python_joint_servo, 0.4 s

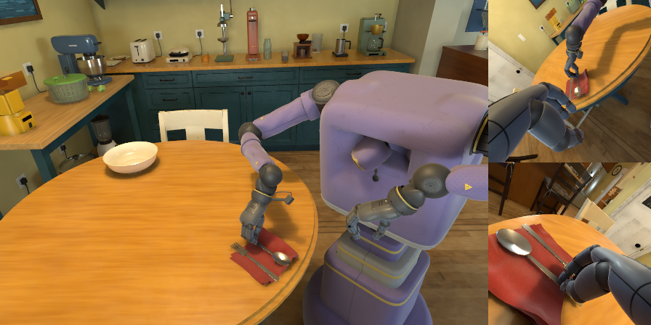R joints 61 47 -72 114 27 -71 66, 531 -199 27, 4 1 -100, 100 5 4, 0, tips 17 35 105, 26 45 106, 7 45 106. L joints 119 45 -113 125 83 -40 22, 440 100 175, 0 1 -100, -48 88 1, 28, tips 17 -18 105, 26 -62 106, 7 -62 106. Torso joints 270. Camera 1027 314 699, -59 -64 -49, -72 69 -4
right.servo_j([1.058, 0.825, -1.250, 1.995, 0.471, -1.247, 1.153])
right.gripper.move(0.000)
right.move_thumb(0.017, 0.035, 0.105)
right.move_index(0.026, 0.045, 0.106)
right.move_middle(0.007, 0.045, 0.106)
left.servo_j([2.085, 0.791, -1.969, 2.186, 1.454, -0.705, 0.387])
left.gripper.move(0.028)
left.move_thumb(0.017, -0.018, 0.105)
left.move_index(0.026, -0.062, 0.106)
left.move_middle(0.007, -0.062, 0.106)
torso.move(0.270)

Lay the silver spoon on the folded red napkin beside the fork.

right.servo_j([1.050, 0.823, -1.252, 1.987, 0.455, -1.239, 1.155])
right.move_thumb(0.021, 0.063, 0.089)
right.move_index(0.026, 0.026, 0.093)
right.move_middle(0.007, 0.035, 0.100)
left.move_middle(0.007, -0.063, 0.106)
